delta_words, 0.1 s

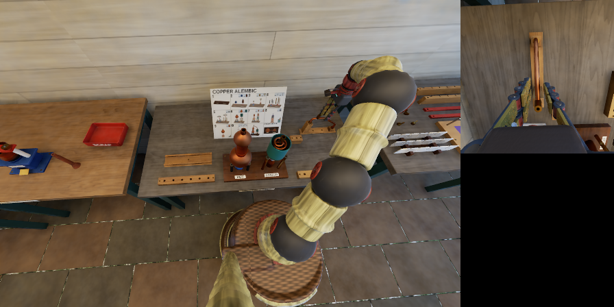R 549 720 627, 0 100 0, 7 0 -100, 28. Base. Camera 873, 0 88 47, 100 0 0

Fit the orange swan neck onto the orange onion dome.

R down 17 tipaway 0
